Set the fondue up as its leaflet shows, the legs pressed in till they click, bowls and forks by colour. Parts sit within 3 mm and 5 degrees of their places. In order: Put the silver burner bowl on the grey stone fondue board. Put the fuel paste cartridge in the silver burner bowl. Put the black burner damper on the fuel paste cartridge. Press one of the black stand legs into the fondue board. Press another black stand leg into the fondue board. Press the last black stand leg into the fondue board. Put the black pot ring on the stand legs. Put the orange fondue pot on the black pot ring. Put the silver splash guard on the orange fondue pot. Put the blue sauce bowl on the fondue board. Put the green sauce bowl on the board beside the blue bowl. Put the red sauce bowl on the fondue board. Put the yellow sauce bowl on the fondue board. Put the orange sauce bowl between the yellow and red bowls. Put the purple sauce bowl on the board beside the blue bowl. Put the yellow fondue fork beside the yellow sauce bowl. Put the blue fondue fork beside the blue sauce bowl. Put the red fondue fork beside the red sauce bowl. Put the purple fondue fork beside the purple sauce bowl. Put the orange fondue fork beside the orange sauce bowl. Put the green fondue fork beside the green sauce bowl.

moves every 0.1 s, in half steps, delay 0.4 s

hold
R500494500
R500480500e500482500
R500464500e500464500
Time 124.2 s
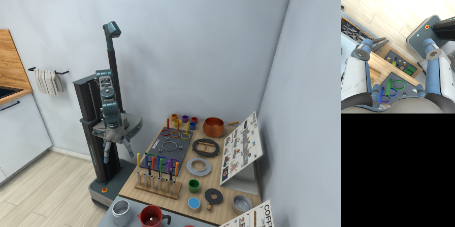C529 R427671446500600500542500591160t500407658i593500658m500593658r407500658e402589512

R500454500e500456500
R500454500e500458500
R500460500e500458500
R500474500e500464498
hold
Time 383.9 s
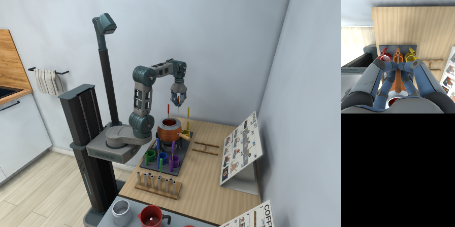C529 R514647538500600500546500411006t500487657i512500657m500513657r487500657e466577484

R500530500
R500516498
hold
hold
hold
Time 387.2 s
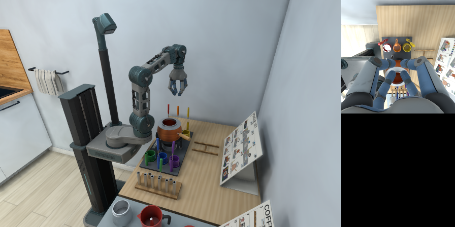C529 R511616522501600500546500411024t500478657i521500657m500522658r478500657e460576477

R482494396
R483494398
R484494396
R484496396
R482498396
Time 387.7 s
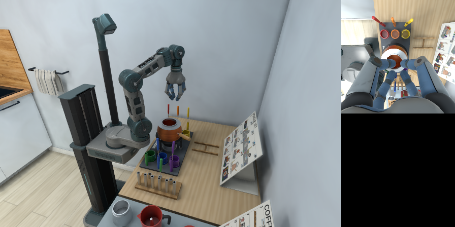C529 R507614496501600500546500411024t500478657i521500657m500522658r478500657e449576461

R482498396
R484498396
R483500398
R483502398
R484502396e483494482
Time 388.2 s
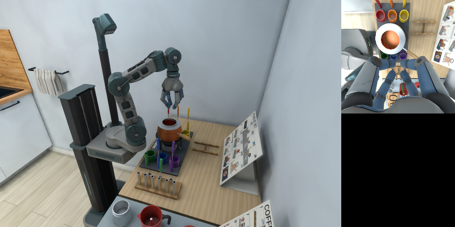C529 R502613467500600500546500411024t500478657i521500657m500522658r478500657e437577453

R484502396
R482502396
R483504398
R484506402
R486510411
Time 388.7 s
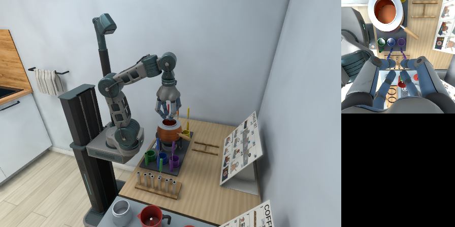C529 R497614439500600500546500411024t500478657i521500657m500522658r478500657e431576449

R489518426
R491528439
R493544447
R493558458500500500500
R496568471
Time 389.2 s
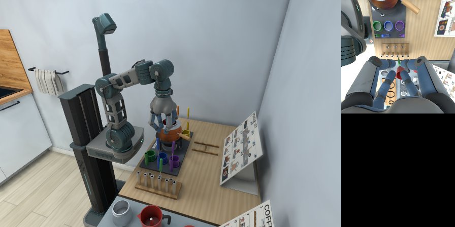C529 R493616415500600500546500411024t500478657i521500657m500522658r478500657e432576445

R498572483
R500566492e487500493
R498552498
R498528500
R502508502
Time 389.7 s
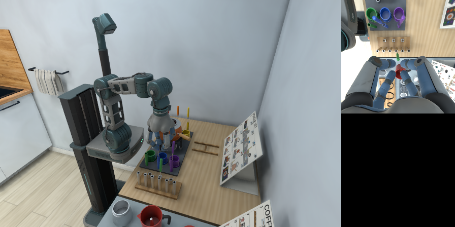C529 R491632405500600500546500411024t500478657i521500657m500522658r478500657e431576443

hold
hold
R500518498
R498540498
R496554499
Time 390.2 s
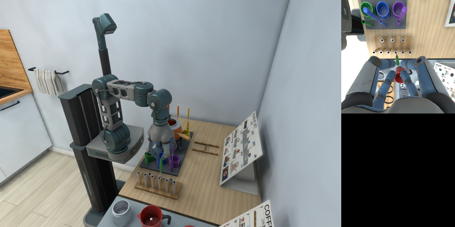C529 R491639404500600500546500411024t500478657i521500657m500522658r478500657e429576442

R496560501500500502500
R496562501501500506500
R498558500502500509500
R498548500501500506500
R498538502501500506500
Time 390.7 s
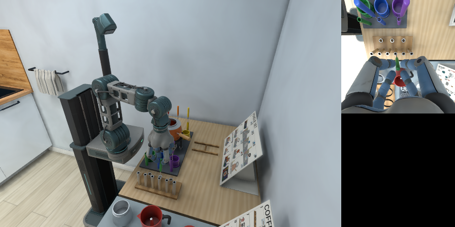C529 R490650404499600500546501411024t500478657i521500657m500522658r478500657e430576441

R498520502
R500506500
hold
Rt500505500i496500500m500495500r504500500
hold
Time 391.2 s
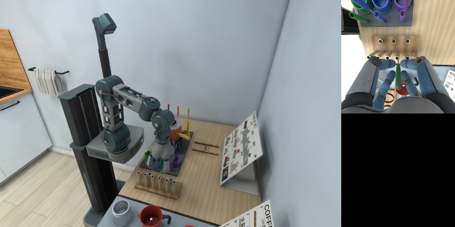C529 R490661404493600502546505411024t500478657i521500657m500522658r478500657e435576439

Rt500505500i495500500m500495500r505500500
Rt500505500i495500500m500495500r505500500
Rt500505500i495500500m500495500r505500500
Rt500505500i495500500m500495500r505500500
Rt500501500i495500500m500499500r505500500
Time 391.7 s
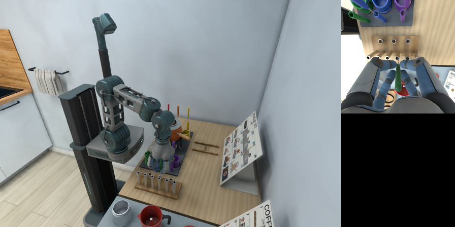C529 R489661404493600502546505411015t500483657i518500657m500517658r482500657e435576439

Rt500502499i498500499m500497498r501500499
Rt500506496i492500495m500490494r508500495
Rt500511494i485500491m500483491r514500491
Rt500513493i482500489m500481489r518500490
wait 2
R498478502499500496500
R495454503497500493500
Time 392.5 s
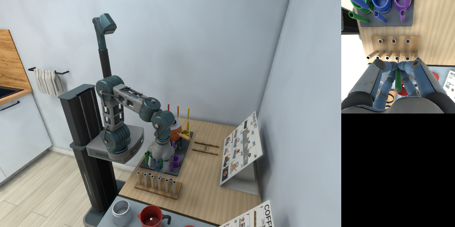C529 R489661404493600502546505411006t500488657i513500657m500513657r488500657e435576439

R491438502498500491500
R493432503500500492500
R493428503
R493426503
R495422505500500500500
R494418507e493500494
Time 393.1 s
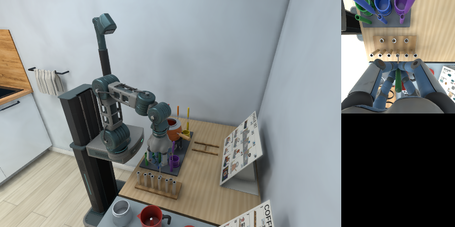C529 R488649405499600500546500411006t500488657i513500657m500513657r488500657e428576442

R490420516e491500492
R486430526e492500500
R483442539
R479454551
R474468556
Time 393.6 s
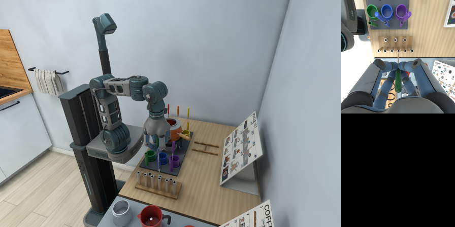C529 R486628407500600500546500411006t500488657i513500657m500513657r488500657e425576443

R471484559
R470500561
R468512563
R468524563
R470536563
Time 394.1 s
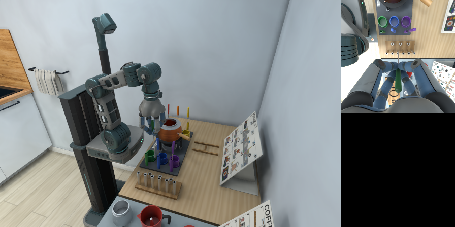C529 R480617420501600499546499411006t500488657i513500657m500513657r488500657e418577448

R470550565
R470558563e450534477
R470554555e457532464
R474546545e469532465
R481538533e480526471
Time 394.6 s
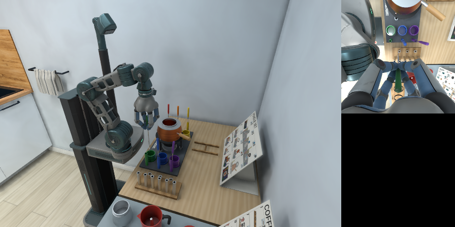C529 R472625437501600499546499411006t500488657i513500657m500513657r488500657e404583450

R489532520e488518479
R494518509e495510485
hold
hold
R500500500
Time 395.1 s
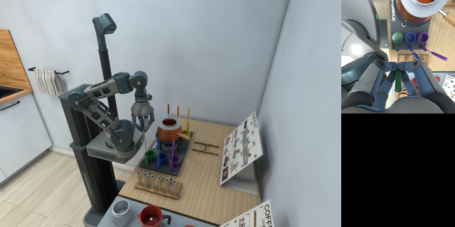C529 R466636448500600500546500411006t500488657i513500657m500513657r488500657e396591443

R500502500
R500506500
R502510500
R502510500
R502510500
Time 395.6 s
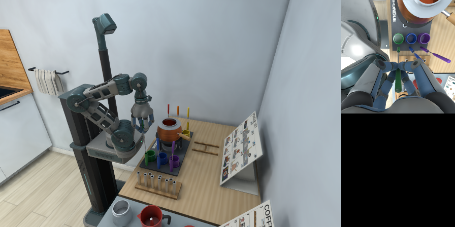C529 R465637448500600500546500411006t500488657i513500657m500513657r488500657e396592442

R500512500
R500512500
hold
hold
hold
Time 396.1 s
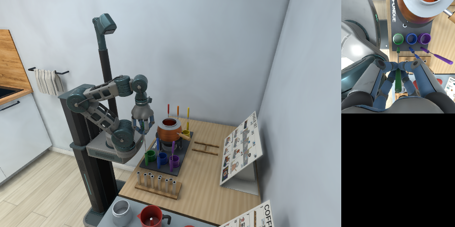C529 R466640448500600500546500411006t500488657i513500657m500513657r488500657e396592442

Re499498496
Re499490484
Re497484475
R498500498e497482475
Re499484477
R500512500
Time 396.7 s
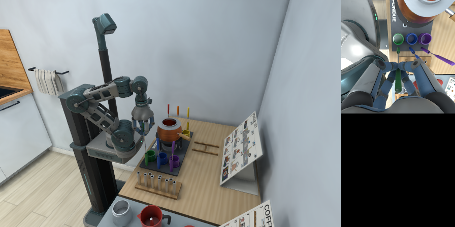C529 R466641448500600500546500411006t500488657i513500657m500513657r488500657e396591440

R500528500
R502546500e494482499
R500558500e494472501
R496560501e496484501
R500556502e500488502
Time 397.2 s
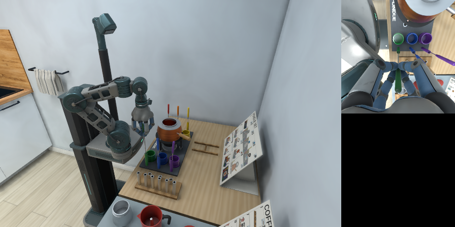C529 R466644448500600500546500411006t500488657i513500657m500513657r488500657e395589435

R502548500e505484497
R498536500
R498522500
hold
hold
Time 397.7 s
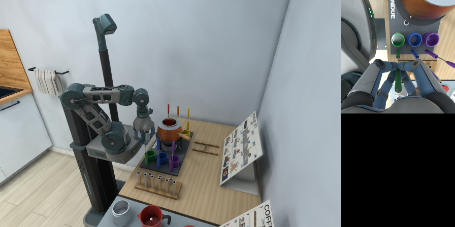C529 R466659448500600500546500411006t500488657i513500657m500513657r488500657e396583435

hold
Rt500511495i484500491m500483491
Rt500505498i492500496m500492496r508500496
Rt500499500i501500500m500501500r499500500
R502500500t500498500i502500500m500502500r498500500
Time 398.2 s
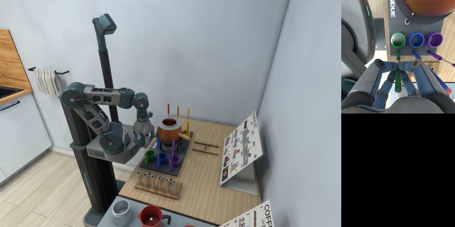C529 R465662448500600500546500411007t500487657i513500657m500513657r487500657e396583435

Rt500496500i504500500m500504500r496500500
Rt500493500i507500500m500507500r493500500
Rt500493500i507500500r493500500
Ri504500500r495500500
hold
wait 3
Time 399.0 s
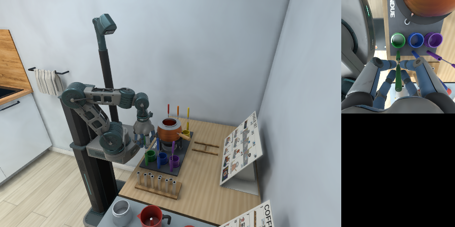C529 R466662448500600500546500411022t500479657i521500657m500520658r480500657e396583435

R500496500
R500478500e498492498
R500458500
R500438500
R500422500t500494500i506500500m500506500r494500500
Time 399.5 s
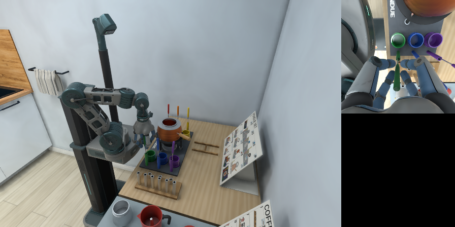C529 R466662448500600500546500411024t500478657i521500657m500522658r478500657e396583435

R500410500t500487500i513500500m500513500r487500500
R502406498
R506412491t500493500
R509420477e517468518
R513430460
